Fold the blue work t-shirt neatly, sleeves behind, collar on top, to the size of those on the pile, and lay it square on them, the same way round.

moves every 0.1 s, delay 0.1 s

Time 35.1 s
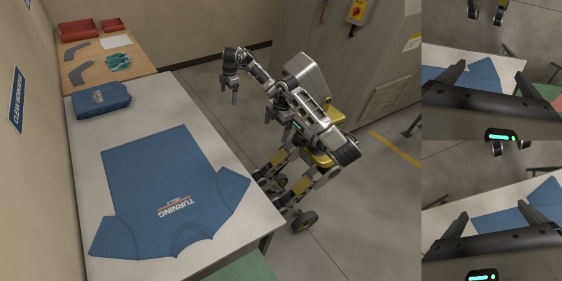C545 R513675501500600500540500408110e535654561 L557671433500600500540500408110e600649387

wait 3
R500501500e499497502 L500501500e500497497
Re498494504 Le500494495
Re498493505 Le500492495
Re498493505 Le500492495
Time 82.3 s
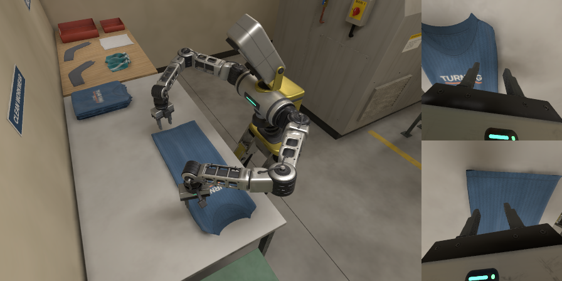C545 R431719496499600500570500571052e458652562 L475719380500600500401500485053e545656365

R538503486500483499500 L488503529500517500500
R537503486500483500503 L488502529500517500503
R535503485500482500500 L488503529500518500500
R534503484500482499500 L488503528500518500500
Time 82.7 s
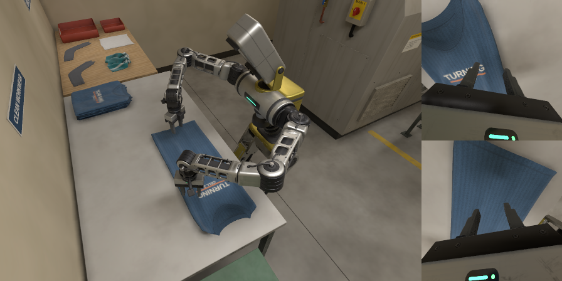C545 R448720490499600500549500587055e457652560 L470720392500600500401500511056e537656369

R533503483500482499500 L488504528500517500500
R533504483500483500500 L488504528500517500500e483501513
R532504483500483500500 L488504528500517500500e483500514
R531504482500483499503 L488504528500518501503e484501514
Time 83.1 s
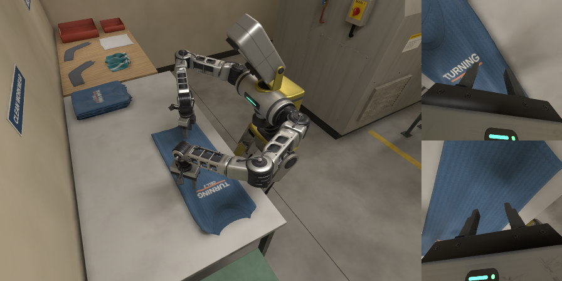C545 R462721482500600500524500597055e454652552 L465721405500600500407501537056e529658374

R530505481500482499500 L488505527500518501500e482503516
R529506480499482500500 L488506527500517500500e483503517
R528508480499483500500e496501469 L488508527501517500500
R527511480500483500500e497502466 L488511527500518500500
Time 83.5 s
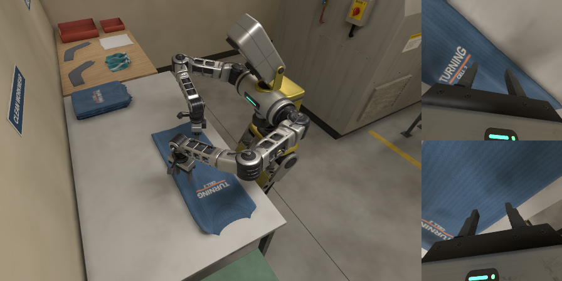C545 R475723474500600500498500600058e452652540 L459723417500600500420500560059e521658381

R526516479500482500500e499505463 L488515526500517500500
R525520478500483500500e500511463 L489520526500517500500
R523520479500484499500 L490521523500516500500
R520519481500486499500 L491519520500514501500
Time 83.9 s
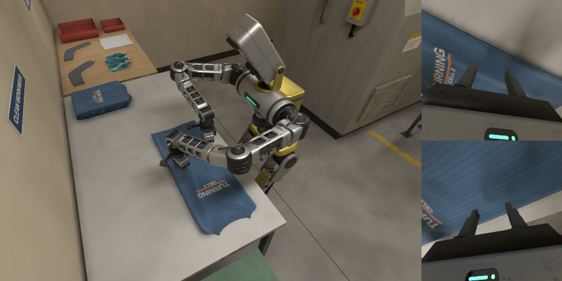C545 R487730465500600500472500596058e451654524 L454730428500600500439500579059e514662390

R514515486500489500500 L493515516500511501500
R510512490499492500500 L495512512500508500500
R505513494499496500500 L497513506500504500500
R502515498 L499515502
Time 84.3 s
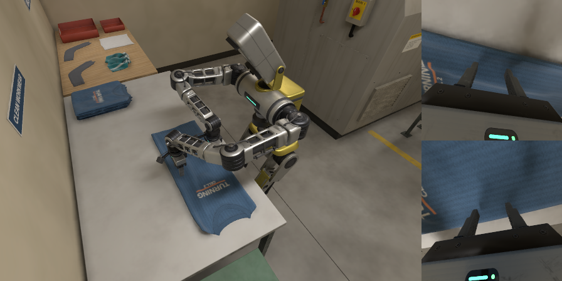C545 R494737459500600500455500590058e453659513 L451737436500600500454500589059e510667397

R500513500 L500513500
R500509500 L500509500
R500506500 L500507500
R500505500 L500505500
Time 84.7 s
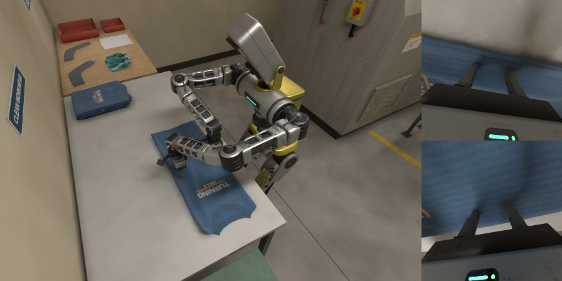C545 R494742458500600500455500589058e453663512 L451742436500600500454500589059e510670398

R500504500 L500503500
R500503500 L500503500
hold
hold
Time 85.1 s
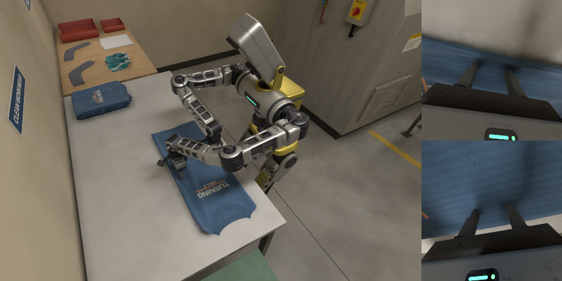C545 R494744458500600500455500589058e453664512 L451743436500600500454500589059e510671399

R500502500500500500494 L500502500500500500493
hold
hold
hold
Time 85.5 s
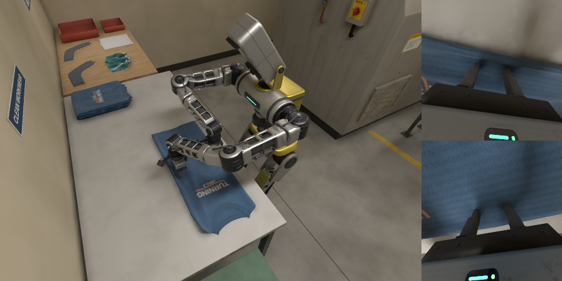C545 R494744458500600500455500589053e453664512 L451743436500600500454500589052e510671399

R500502501500500500493 L500502499500500500494
hold
hold
R499502500501500500494 L500502499500500500493
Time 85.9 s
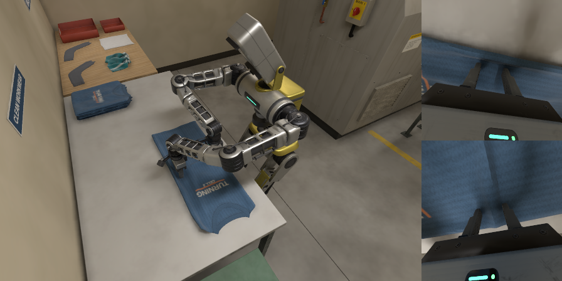C545 R494744458500600499455500589046e453664512 L451743436499600500454500589047e510671398

hold
hold
hold
R499502500500500500493 L500502500500500499494
hold
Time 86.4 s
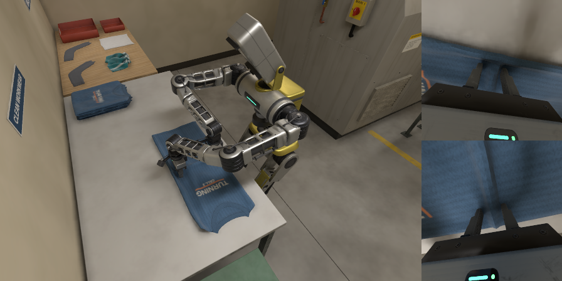C545 R494744458500600500455500589040e453664512 L451743436499600500455500589040e510671398

hold
hold
R500502501500500500495 L500502500500500500494
hold
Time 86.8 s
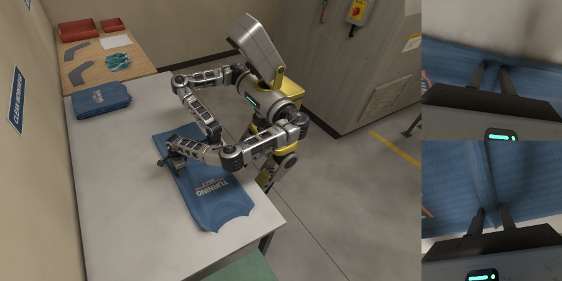C545 R494744458500600500454500589034e453664512 L451743436500600500455500589035e510671399

hold
hold
R499502500500500500492 L500502499500500500493
hold
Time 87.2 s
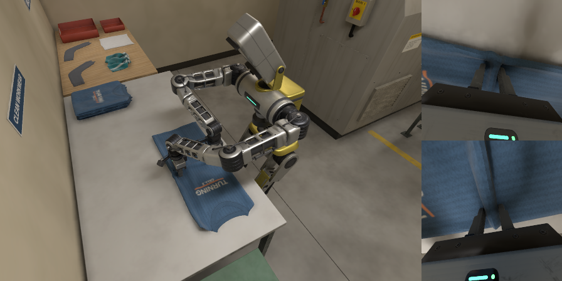C545 R494744458500600500454500589022e453664512 L451743436500600500455500589023e510671399

hold
hold
R500502501500500500493 L500502500500500500492
hold
hold
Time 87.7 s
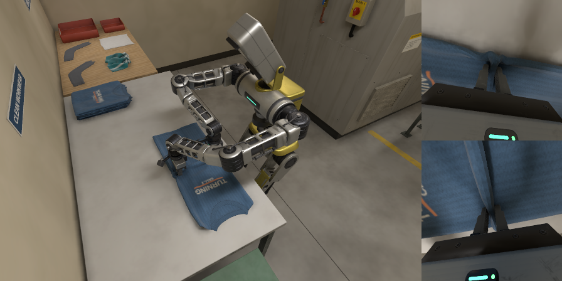C545 R494744458500600499454500589015e453664512 L451743436500600500455500589016e510671399

hold
R499502500501500500492 L501502499500500500492
R499502500501500500492 L501502499500500500492
L500503499500500499495
L500503499500500499495
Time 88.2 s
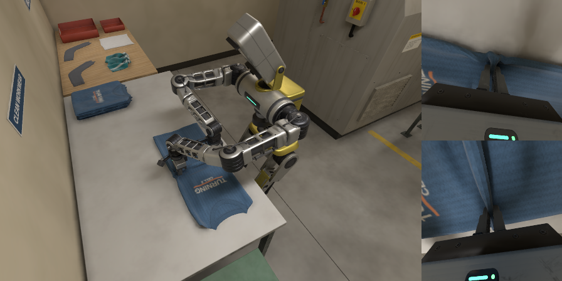C545 R494744458500600500454500589009e453664512 L451743436499600500455500589008e510671398

hold
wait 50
R500501501 L500501499
R500495501 L500495499
R499487500 L499487499
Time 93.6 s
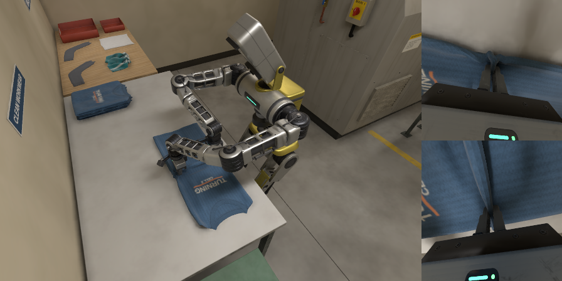C545 R494743458500600500454500589009e453664512 L451743436500600500455500589008e510671399

R500478500 L499478500
R500472500e500481503 L500472500
R500471500e500480504 L500471500e501483497
R500471500e500482505 L500471500e501481497
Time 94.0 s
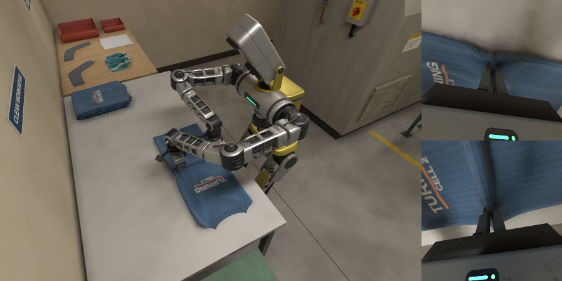C545 R494733458500600500454500589009e453658513 L451733436500600500455500589008e510667397

R500471501e500482506 L500470500
R500471500 L499471500
R501470500 L499471499
R501471500 L500472500
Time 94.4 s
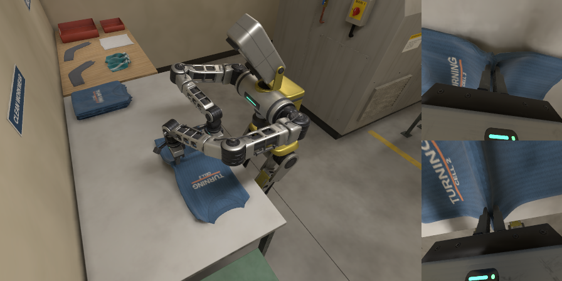C545 R494721458500600500454500589009e453650515 L451721436500600500455500589008e511659396

R500474500 L500473500
R500477500 L500476500
R500482500 L499481500
R500487500 L499487500
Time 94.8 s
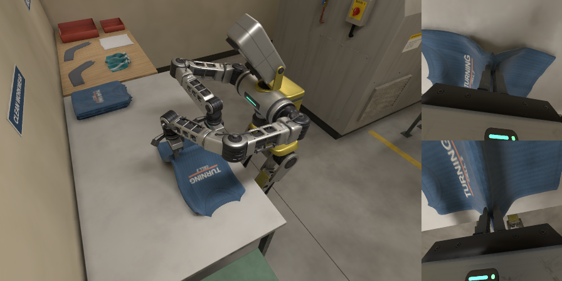C545 R494709458500600500454500589009e454645517 L451709436500600500455500589008e511654396

R500493500 L500494500
hold
L500500500
hold
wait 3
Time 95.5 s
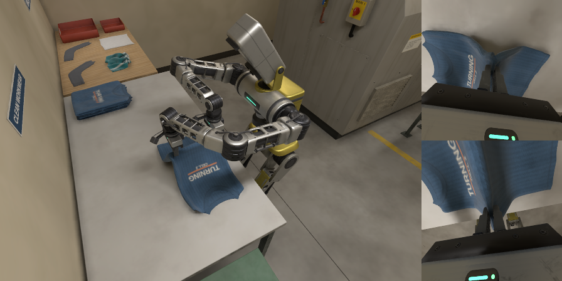C545 R494707458500600500454500589009e454643517 L451707436500600500455500589008e511652397

hold
R501498500 L500498500
R500492500e500492501 L500493500e501490499
R500485500e500484501 L500485500e501482499
R500478500e500479501 L500477500e501478500
R501476500e500479501 L500476500e500479500
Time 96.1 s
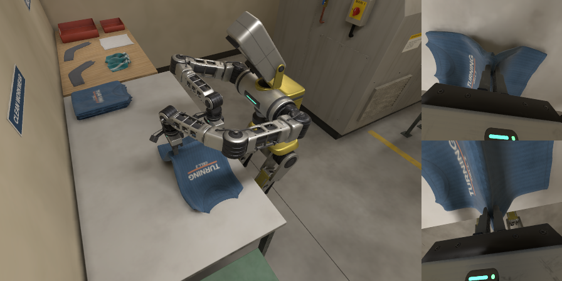C545 R494703458500600500454500589009e454639517 L451703436500600500455500589008e511648397

R500478500e500479501 L500478500e500479500
R500480500e500480501 L500480500e500480499
R500480500e500480501 L500480500e500480499
R500480500e500480501 L500480500e500480499
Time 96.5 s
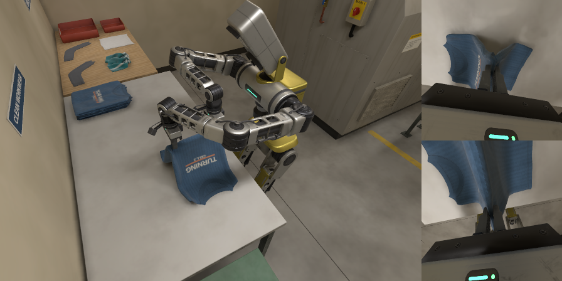C545 R494694458500600500454500589009e455630518 L451694436500600500455500589008e511639397

R500481500e500481501 L500481500e500480499
R500482500e500482500 L500482500e500481499
R500483500e499482500 L499483500e500482499
R500487500e499484499 L499487500e500484499
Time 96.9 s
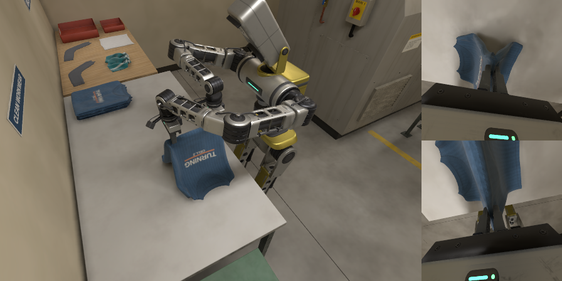C545 R494685458500600500454500589009e455622518 L451685436500600500455500589008e511631397

Re499492500
hold
hold
hold
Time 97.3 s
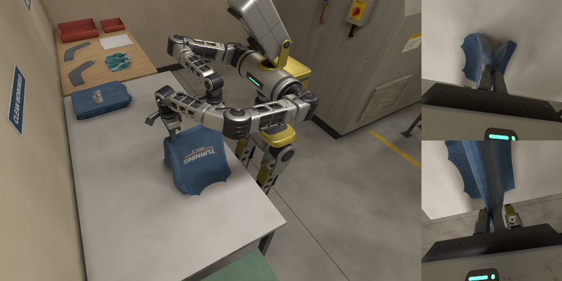C545 R494682458500600500454500589009e454618517 L451682436500600500455500589008e511627397

hold
hold
hold
R500495500 L500495500
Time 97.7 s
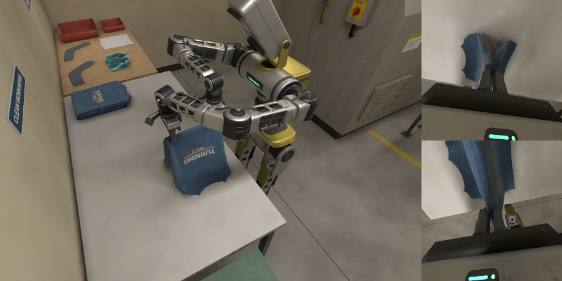C545 R494682458500600500454500589009e454618517 L451682436500600500455500589008e511627397

R501490500 L501490500
R501486500 L501486500
R500484500 L500483500
R500482500 L500482500
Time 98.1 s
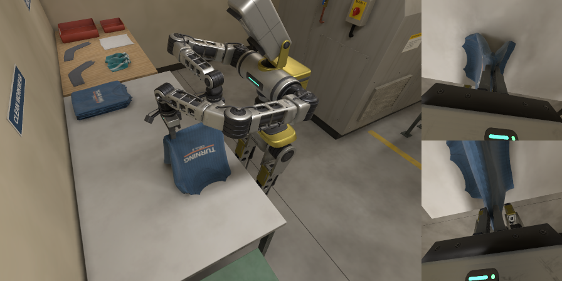C545 R494678458500600500454500589009e455616518 L451678436500600500455500589008e511625397

R500482500 L500482500
R500482500 L500482499
R500482500 L500482500
R500482500 L500482500
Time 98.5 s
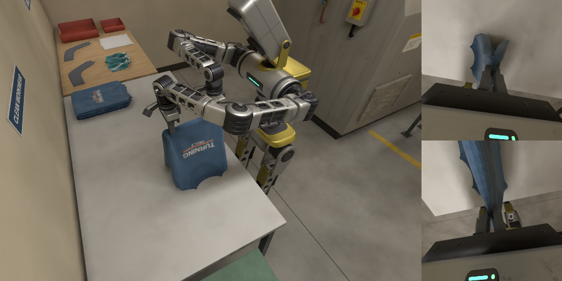C545 R494671458500600500454500589009e456612519 L451671436500600500455500589008e512622398

R500482500 L500482500500499501500e502488502
R500482500 L500482500
R501483500 L500482500500500500500
R500482500500500499500 L500482500
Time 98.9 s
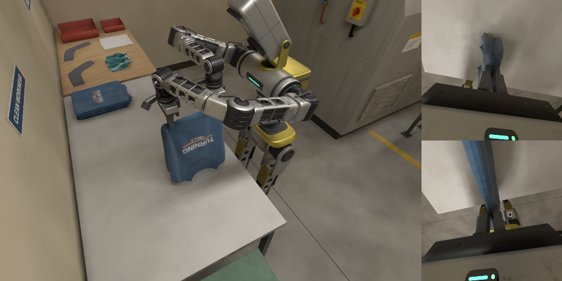C545 R494663458500600500454500589009e457609520 L451663436499600500454500589008e512617399

R500482501 L500483500
R500484501 L500484500
R500486500 L501485500
R500489500 L501488500
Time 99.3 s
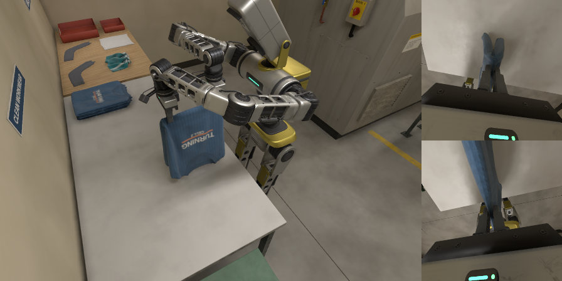C545 R494656458500600500454500589009e458606521 L451656436500600500455500589008e512614400

R500492500 L500492500
R500495500 L499496500
hold
hold
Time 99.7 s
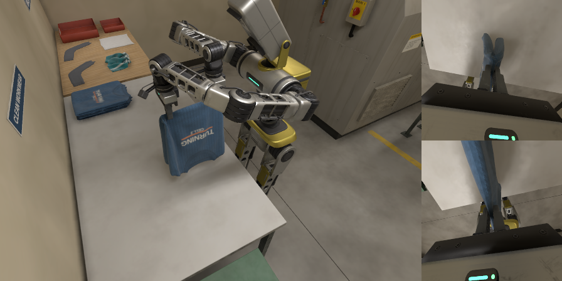C545 R494652458501600500454500589009e459605521 L451652436500600500454500589008e512613401

hold
hold
hold
hold
hold
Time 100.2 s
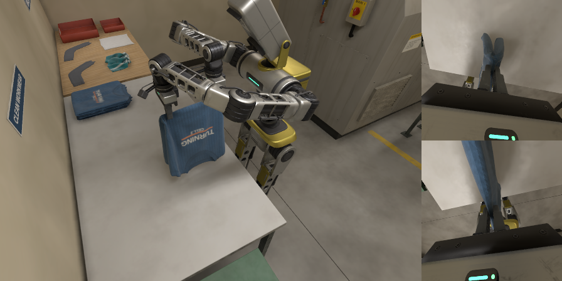C545 R494652458500600500454500589009e459605521 L451652436500600500454500589008e512613401

hold
hold
R499500501500499500500 L501499498500498500500
R498500502500496500500 L501499496500496500500
R496499503500494500500 L501499494500494500500
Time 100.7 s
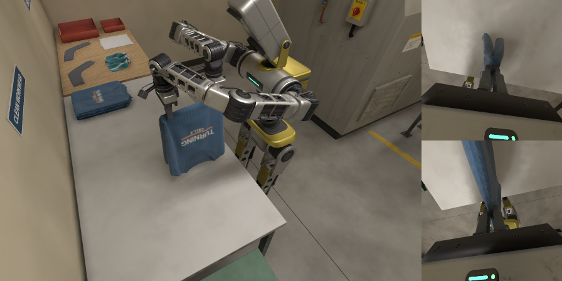C545 R494652458500600500454500589009e459605521 L451652435500600500454500589008e513613401

R495498504500492500500 L502499492500492501500
R493498505500491500500 L502499491500490501500
R492499505500489500500 L503498490500489500500e505496494
R491498505501488501500 L503498489501488500500e505495493
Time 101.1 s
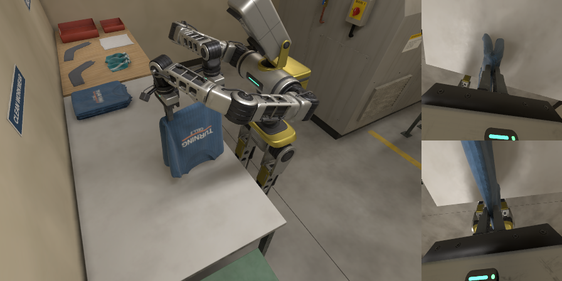C545 R492651460500600500444500583009e458606523 L452652432499600500444499583008e514613399

R490498505501487501500 L504498488501487501500
R489498505501486501500 L505497488501486501500
R487498505501485501500 L505497488501485501500
R486497505501484501500 L506497488501484501500
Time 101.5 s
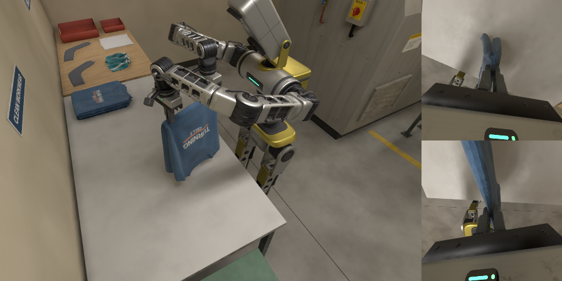C545 R488651462499600501429499570009e456608525 L453651427498600501429498570007e517611394

R485497504501484501500e499502507 L507498487501484501500
R484498503501484502500e501497508 L508498488501483502500
R483498503501483503500e502494509 L509498489501483502500
R483497503502482503500e502494507 L509497489501483502500
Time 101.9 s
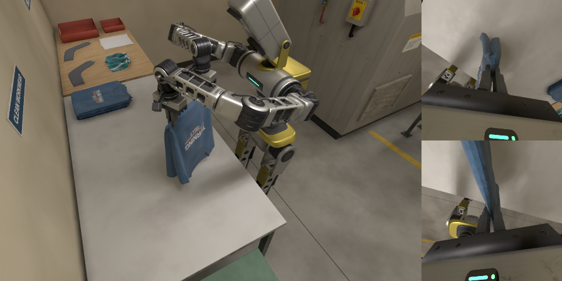C545 R481650464497600502414496551009e456609529 L456650422496600502414495551007e521611389

R482497502502482503500e502495506 L510497490502482503500
R481497500501483503500e502495506 L510497491502482503500
R482497499501483504500e501497505 L510497492501483504500
R482497499501482504500e500500503 L510497493500483504500
